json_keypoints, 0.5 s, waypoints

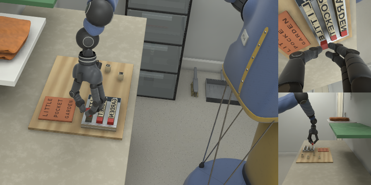R 779 99 92, 1 20 -98, -73 67 13, 12, tips 0 -18 176, 15 19 178, -15 13 176. Base. Camera 955 1358 1148, -22 -76 -61, -97 21 9
{"arm": {"points": [777.7, 74.5, 209.6, 791.0, 88.3, 90.1, 767.6, 109.6, 94.2], "thumb": [0.0, -18.2, 176.0], "index": [15.2, 19.0, 178.0], "middle": [-15.2, 13.5, 175.9]}, "base": [0.0, 0.0, 0.000]}

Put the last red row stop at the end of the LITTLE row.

{"arm": {"points": [789.4, 72.8, 201.5, 788.9, 94.4, 83.0, 774.4, 107.5, 87.1], "thumb": [0.0, -13.8, 173.7], "index": [15.2, 10.3, 175.1], "middle": [-15.2, 13.3, 175.9]}}
